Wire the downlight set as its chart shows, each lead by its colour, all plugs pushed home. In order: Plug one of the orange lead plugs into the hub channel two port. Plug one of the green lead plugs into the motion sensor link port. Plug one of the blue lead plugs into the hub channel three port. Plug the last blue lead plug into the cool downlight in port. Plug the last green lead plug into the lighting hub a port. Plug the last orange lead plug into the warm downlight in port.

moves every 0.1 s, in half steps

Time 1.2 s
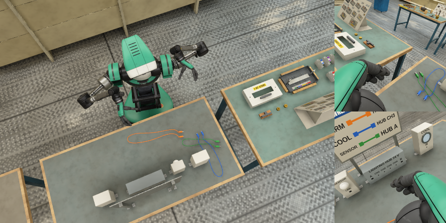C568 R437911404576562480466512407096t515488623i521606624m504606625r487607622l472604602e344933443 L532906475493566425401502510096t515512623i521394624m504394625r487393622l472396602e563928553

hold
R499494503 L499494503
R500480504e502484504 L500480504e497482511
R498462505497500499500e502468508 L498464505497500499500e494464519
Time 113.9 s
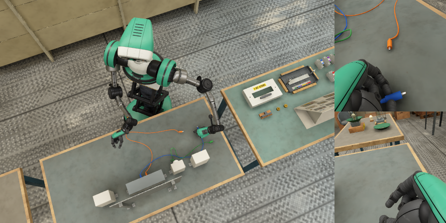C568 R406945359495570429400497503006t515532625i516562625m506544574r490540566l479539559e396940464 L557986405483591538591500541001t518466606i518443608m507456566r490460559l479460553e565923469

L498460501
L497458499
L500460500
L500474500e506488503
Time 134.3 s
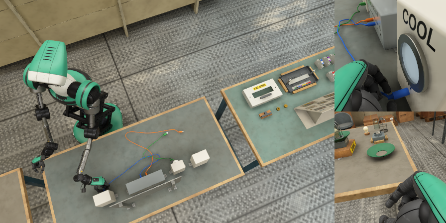C568 R276945316496570429400497502006t515532625i516562625m506544574r490540566l479539559e265940420 L381980288520585451408500462004t517467607i518440608m507456574r490459566l479461559e358946386

Li501505500
Li501505500
Lt500499500i501505500
Lt500503500i500505500
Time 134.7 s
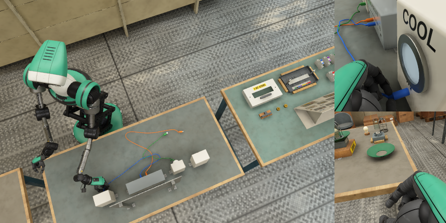C568 R276945316496570429400497502006t515532625i516562625m506544574r490540566l479539559e265940420 L381979288520585451408500462000t517465607i519444609m507456574r490459566l479461559e358946386

Li500505500
Lt500499499i500502499
L500500500t501494498i501504497m500500498r500500498l500500499
Lt501491496i502507495m500500497r500500497l500500497
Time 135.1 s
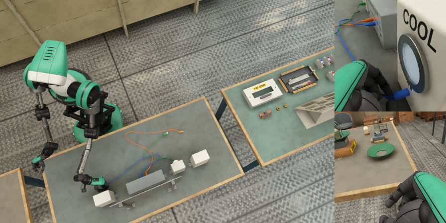C568 R276945316496570429400497502006t515532625i516562625m506544574r490540566l479539559e265940420 L381980288520585451408500462000t518465606i519446608m507456573r490459565l479461558e359946387

Lt501494498i501505497m500500497
Lm500500497r500500497l501499497
Lt500494497m500500497r500500497
Lm500500497l501499498
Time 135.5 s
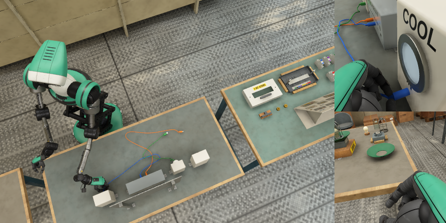C568 R276945316496570429400497502006t515532625i516562625m506544574r490540566l479539559e265940420 L381980288520585451408500462000t517465606i519446608m507456569r490460561l479460555e359946387

Li501506497m500500497r500500497l500500498
L502498499t501494497m500500497l500500498
L501496497m500500497r500499497l500500498
L502494495t501493497m500500497l500499498
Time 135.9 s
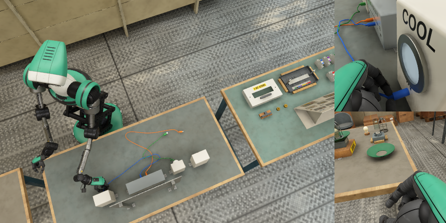C568 R276945316496570429400497502006t515532625i516562625m506544574r490540566l479539559e265940420 L381979288520585451408500462000t517464606i519446608m507456565r490459558l479459552e358946386

L503494492i501507496m500499498r500499498
L504496491t502492496i502508495r500499499
Lt502491495i502509494m500499499
Lt502490495i502510494r499499499
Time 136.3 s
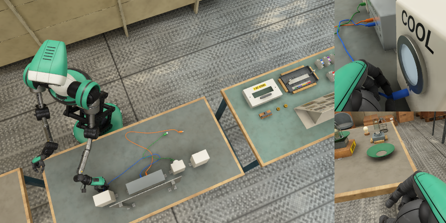C568 R276945316496570429400497502006t515532625i516562625m506544574r490540566l479539559e265940420 L382979288520585451408500461000t516464606i519446608m507455563r490458557l478459551e359945386

L503496492r499499499
hold
L502496495
L501496497
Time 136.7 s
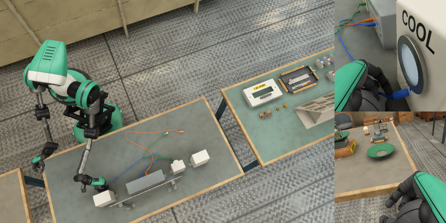C568 R276945316496570429400497502006t515532625i516562625m506544574r490540566l479539559e265940420 L382979288521585451408500461000t517464606i520446609m507455563r490457556l478459551e359946386

L500498500t502492496i501509495m500500501
Lt501497498i500502497m500501505r500501502l500500502
Lt501502500i499495499m499502508r500502507l501502507
Lt501505500i499492499m499500506r500502509l500501505
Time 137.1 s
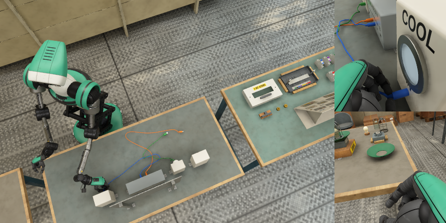C568 R276945316496570429400497502006t515532625i516562625m506544574r490540566l479539559e265940420 L381979288521585451408500462000t517464606i519443608m506457569r490459561l479460556e359946386

Li499492500m500500506l500501503
Li499496500m500500504r500500502l500500502
Lr500500501
Li499501500
L497490504m500500501l501500501
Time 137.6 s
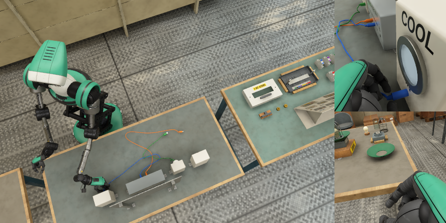C568 R276945316496570429400497502006t515532625i516562625m506544574r490540566l479539559e265940420 L382979288520585451408500462006t518468606i518437608m506457574r490460566l478460558e359946386

L495474512
L489460526
L480454544l500501501e500522530
L475450556
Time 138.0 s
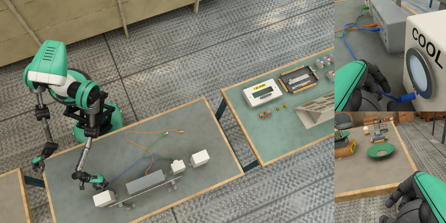C568 R276945316496570429400497502006t515532625i516562625m506544574r490540566l479539559e265940420 L379972293520585451408500462006t518468606i518438608m506457574r490460566l479461559e358949390

L475450560
L479462547
L488480524
L497494506
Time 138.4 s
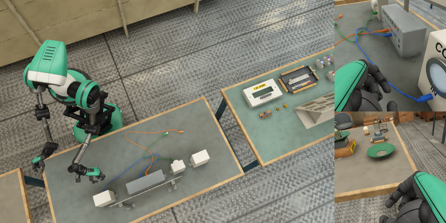C568 R276945316496570429400497502006t515532625i516562625m506544574r490540566l479539559e265940421 L375964302520585451408500462006t518468606i518438608m506457574r490460566l478461560e357952396

hold
hold
hold
L522464502495512498500
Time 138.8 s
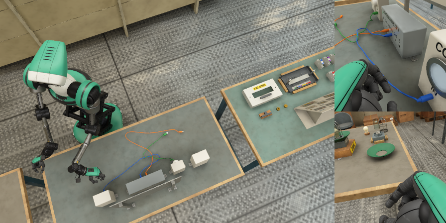C568 R276945316496570429400497502006t515532625i516562625m506544574r490540566l479539559e265940420 L375965302520585451408500462006t518468606i518438608m506457574r490460566l478461560e357952395

L542434503488524495500
L556422504486530494500
L556428504485530497500e557516522
L556434504485530497500e568512523
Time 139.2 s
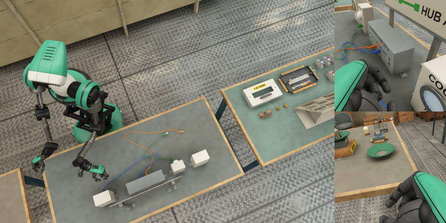C568 R276945316496570429400497502006t515532625i516562625m506544574r490540566l479539559e265940421 L385951302512579440402500480006t518468606i518438608m506457574r490460566l478461560e366955400

L554442503485530497500e568510525
L556448502483532498500
L556452504484532499500
L556454504484530499500
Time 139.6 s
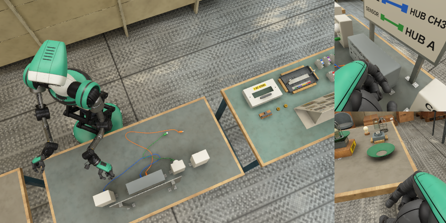C568 R276945316496570429400497502006t515532625i516562625m506544574r490540566l479539559e265940420 L396940302499572430400500502006t518468606i518438608m506457574r490460566l478461560e378957405

L556456504485530501500
L558456503483530502500
L558454503484530504500
L557452502484530504500
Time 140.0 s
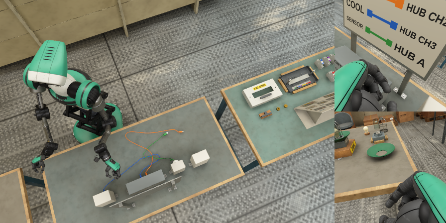C568 R276945316496570429400497502006t515532625i516562625m506544574r490540566l479539559e265940420 L408930303482563425403500523006t518468606i518438608m506457574r490460566l478461560e387957409

L555454501487530505500
L535468502490520503500
L514486501
hold
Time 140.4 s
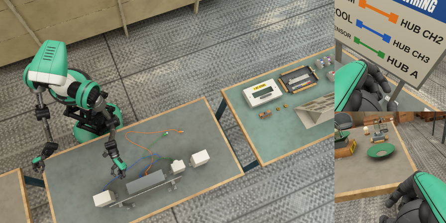C568 R276945316496570429400497502006t515532625i516562625m506544574r490540566l479539559e265940421 L415924303469558424407500537006t518468606i518438608m506457574r490460566l478461560e392955410

hold
L498500501
B498503503
B494508508
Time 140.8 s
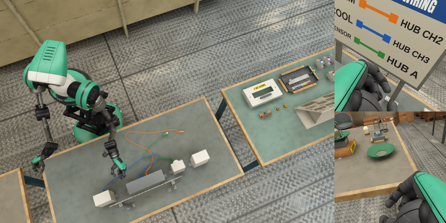C568 R276945316496570429400497502006t515532625i516562625m506544574r490540566l479539559e265940420 L415924303470558424407500537006t518468606i518438608m506457574r490460566l478461560e393955410

B489514513
B485520518
B481525523
B478530528
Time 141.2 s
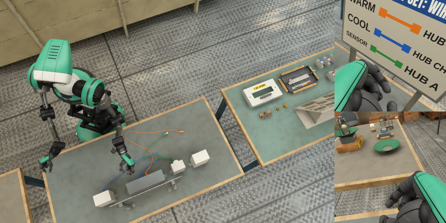C568 R293945317500570429400497497006t515532625i516562625m506544574r490540566l479539559e277940421 L432924311474558423405500532006t518468606i518438608m506457574r490460566l478461560e404955416

B475533531
B473535533
B471536534
B471537535
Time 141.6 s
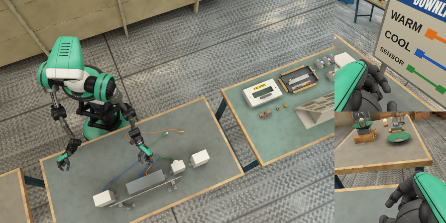C568 R323945320506570429401497488006t515532625i516562625m506544574r490540566l479539559e297940422 L463924327481558421403500523006t518468606i518438608m506457574r490460566l478461560e425955430

B472536535
B474534533
B476532530
B478529526
